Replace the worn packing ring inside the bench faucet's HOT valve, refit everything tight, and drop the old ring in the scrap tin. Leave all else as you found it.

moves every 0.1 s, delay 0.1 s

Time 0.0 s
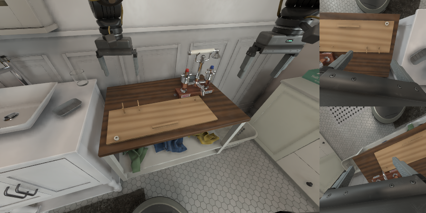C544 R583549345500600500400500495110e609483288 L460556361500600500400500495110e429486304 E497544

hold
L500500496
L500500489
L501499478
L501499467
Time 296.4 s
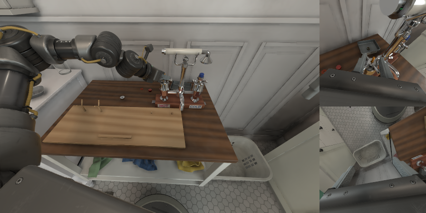C544 R614549312500600500404500527110e620483250 L506570384564553556566500425037e399526340 E516544

L489474510500505500500
L478486521500508500500
L468496530500510500500
L462505535500511500500e472518490
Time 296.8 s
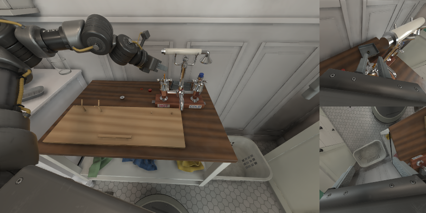C544 R614549312500600500404500527110e620483250 L502560387567553553562500422029e395524337 E516544

L460509536500512500500
L462514535500513500500
L463520533500513500500
L465529531500514500500
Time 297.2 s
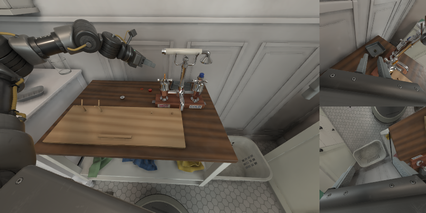C544 R614549312500600500404500527110e620483250 L487563401574553541549500413029e386531334 E516544

L468535528500514500500
L473541524500515500500
L479546518500514500500
L484551513500514500500
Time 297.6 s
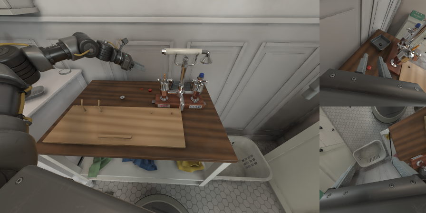C544 R614549312500600500404500527110e620483250 L474578413581553524529500404029e388540338 E516544

L487554510500513500500
L491553506501512500500
L495550503501510500500
L498540500500508500500
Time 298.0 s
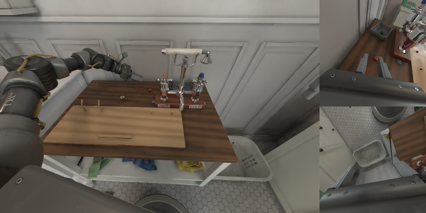C544 R614549312500600500404500527110e620483250 L469598416584553510512500401029e396549343 E516544

L500527499500505500500
L500515499500503500500
hold
hold
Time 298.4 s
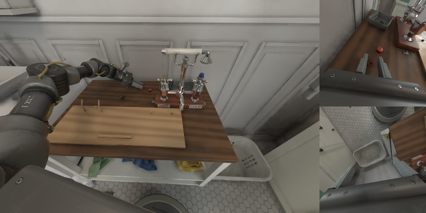C544 R614549312500600500404500527110e620483250 L468608416585553505505500400029e400554345 E516544

hold
L501503500500500501500
L501507501
L501509501
L500509500
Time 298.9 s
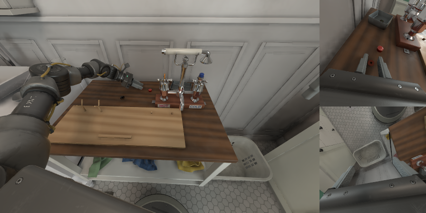C544 R614549312500600500404500527110e620483250 L469610416584553504505500400029e401555345 E516544

L499506500
hold
L500500500
L500500500500500500486
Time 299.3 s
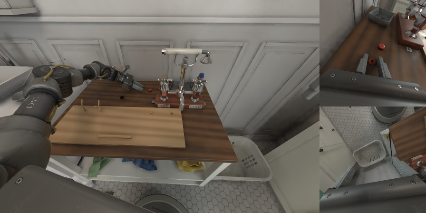C544 R614549312500600500404500527110e620483250 L469612416584553505505500400029e401555345 E516544

hold
L500500500
hold
hold
hold
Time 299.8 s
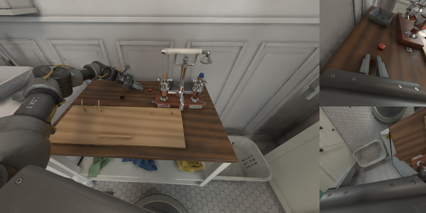C544 R614549312500600500404500527110e620483250 L469612416585553505505500400018e401555345 E516544

L500494500
L500486500
L501473499
L502462498
L504452497500499500500
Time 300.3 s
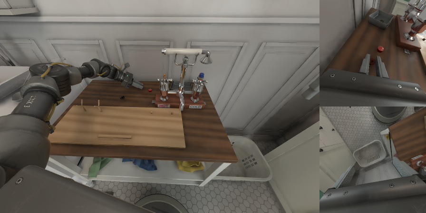C544 R614549312500600500404500527110e620483250 L469607416584553505505500400018e400553345 E516544

L506447495
L510446491500499500500
L514446488500499500500
L518449484500498500500
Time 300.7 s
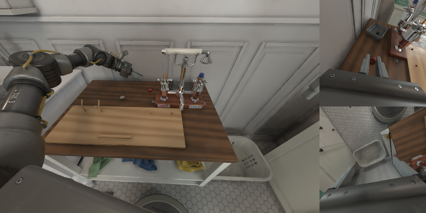C544 R614549312500600500404500527110e620483250 L472585414584553506507500400018e396539342 E516544

L522453480
L526459476500499500500
L531463472500499500500
L535471468499498500500
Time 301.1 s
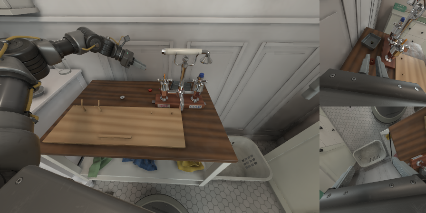C544 R614549312500600500404500527110e620483250 L479569407584553508509500400018e394532339 E516544

L538478466e498489496
L540485464500499500500
L540490463500499500500
L537498465500499499500
